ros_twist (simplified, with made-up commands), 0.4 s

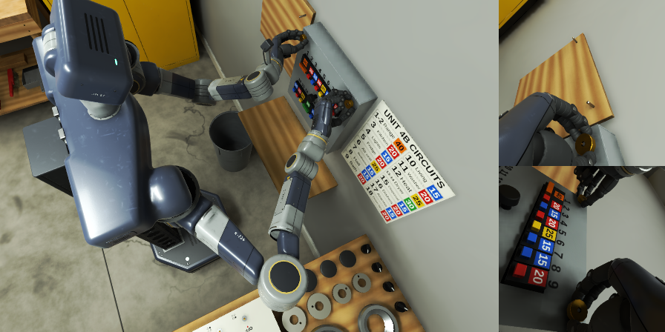R 619 -155 1334, 100 -4 0, 3 94 33, 19, tips 15 30 124, 24 64 125, 6 64 125, -10 41 63, -21 40 57. L 626 114 1334, 100 -3 -1, -3 -98 18, 19, tips 15 -32 123, 24 -65 125, 6 -66 125, -10 -40 63, -21 -39 57. Base. Camera 141 -443 1989, 20 34 -92, 90 -44 3

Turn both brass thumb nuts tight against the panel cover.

right_twist: {linear: {x: -0.002, y: -0.002, z: -0.009}, angular: {x: 1.25, y: -0.03, z: 0.01}}
right_gripper: {position: 0.004}
right_thumb: {thumb_x: 0.001, thumb_y: -0.002, thumb_z: 0.003}
right_index: {index_x: -0.003, index_y: -0.003, index_z: -0.001}
right_middle: {middle_x: 0.000, middle_y: -0.002, middle_z: -0.001}
right_ring: {ring_x: 0.000, ring_y: 0.000, ring_z: -0.007}
right_little: {little_x: -0.001, little_y: 0.000, little_z: -0.004}
left_twist: {linear: {x: -0.001, y: 0.000, z: -0.006}, angular: {x: 2.08, y: -0.07, z: -0.01}}
left_gripper: {position: 0.003}
left_thumb: {thumb_x: 0.003, thumb_y: -0.018, thumb_z: -0.011}
left_index: {index_x: -0.001, index_y: 0.011, index_z: -0.006}
left_middle: {middle_x: 0.000, middle_y: 0.009, middle_z: -0.006}
left_ring: {ring_x: 0.000, ring_y: -0.002, ring_z: -0.009}
left_little: {little_x: 0.000, little_y: -0.002, little_z: -0.009}
cmd_vel: {linear: {x: 0.000, y: 0.000}, angular: {z: 0.000}}
